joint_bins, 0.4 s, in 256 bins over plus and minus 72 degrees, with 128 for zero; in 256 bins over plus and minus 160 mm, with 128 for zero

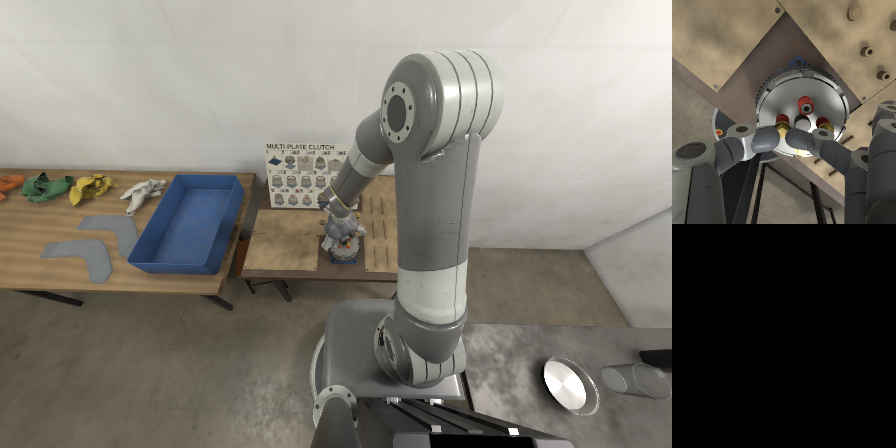R joints -13 26 11 131 -19 27 75, 423 154 111, 0 0 -100, 67 -74 0, 5, tips 0 -16 158, 30 106 172, 0 11 160, -30 100 174. Torso joints 844. Camera 10 158 874, 55 1 -84, 3 -100 0

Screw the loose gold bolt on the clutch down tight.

109 127 108 128 151 127 192 0 128 128 128 128 128 128 128 128 128 128 128 128 128
